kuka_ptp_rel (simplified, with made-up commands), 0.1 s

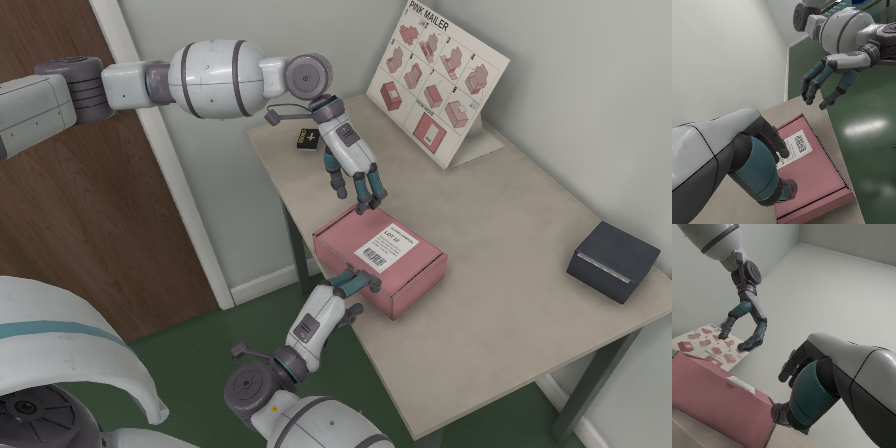R joints 55 43 -100 124 -65 -95 101, 522 -71 112, 86 -3 -50, 50 -2 87, 37, tips 21 28 153, 30 86 155, 5 86 155. L joints 81 43 -72 97 96 -64 -47, 665 77 161, 0 0 -100, 3 100 0, 37, tips 22 -28 153, 30 -86 155, 6 -87 154. Torso joints 515. Base. Camera 150 -449 864, 45 52 -72, 70 -72 -7

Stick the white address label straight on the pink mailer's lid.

R: PTP_REL {A1 -0.73, A2 -1.54, A3 0.16, A4 -1.71, A5 -0.12, A6 -0.19, A7 -0.12}
R: GRIP(22.4)
R: SET_thumb({thumb_x 0.0, thumb_y 3.4, thumb_z 0.0})
R: SET_index({index_x 0.0, index_y 1.7, index_z 0.0})
R: SET_middle({middle_x 0.0, middle_y 1.6, middle_z 0.0})
L: PTP_REL {A1 -0.12, A2 -1.81, A3 -0.53, A4 -0.83, A5 -1.06, A6 0.30, A7 0.49}
L: GRIP(28.7)
L: SET_thumb({thumb_x 0.8, thumb_y 3.7, thumb_z 0.0})
L: SET_index({index_x 0.0, index_y 3.5, index_z 0.0})
L: SET_middle({middle_x 0.0, middle_y 2.5, middle_z 0.0})
